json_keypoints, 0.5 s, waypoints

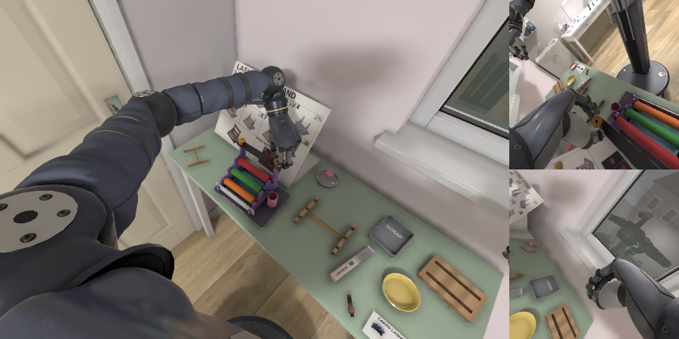R 469 -269 288, 32 8 -94, 91 25 33, 0, tips 17 45 123, 24 54 125, 6 50 125, -10 42 60, -22 40 54. L 539 236 170, 0 3 -100, 54 84 2, 29, tips 14 -25 125, 24 -69 126, 6 -69 125, -10 -42 58, -22 -41 52. Base. Head 33 51. Camera 114 41 703, 52 34 -78, 54 -84 0
{"right": {"points": [429.8, -278.9, 400.7, 459.6, -271.9, 284.3, 477.8, -266.9, 291.0], "thumb": [16.7, 44.5, 122.9], "index": [24.2, 53.9, 125.1], "middle": [5.7, 49.6, 125.4], "ring": [-9.7, 41.8, 60.1], "little": [-21.5, 40.3, 54.4]}, "left": {"points": [539.6, 232.7, 290.4, 552.6, 256.6, 171.0, 525.9, 215.4, 170.0], "thumb": [14.4, -24.8, 124.7], "index": [24.4, -68.6, 126.1], "middle": [6.2, -69.3, 125.1], "ring": [-10.0, -42.4, 57.5], "little": [-21.9, -41.2, 52.4]}, "base": [0.0, 0.0, 0.000], "head": [0.575, 0.898]}

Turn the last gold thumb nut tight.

{"right": {"points": [429.4, -278.9, 401.1, 459.1, -272.0, 284.6, 477.7, -266.9, 291.4], "thumb": [17.6, 45.2, 123.2], "index": [23.0, 51.5, 124.2], "middle": [6.3, 48.4, 124.5], "ring": [-9.7, 41.8, 60.2], "little": [-21.2, 40.2, 53.9]}, "left": {"points": [539.2, 232.8, 290.8, 529.1, 258.6, 171.4, 547.7, 212.5, 170.2], "thumb": [14.5, -24.3, 124.7], "index": [23.5, -69.1, 125.2], "middle": [6.2, -69.7, 125.1], "ring": [-9.9, -40.6, 64.8], "little": [-21.6, -40.1, 57.9]}, "base": [0.0, 0.0, 0.001], "head": [0.572, 0.899]}
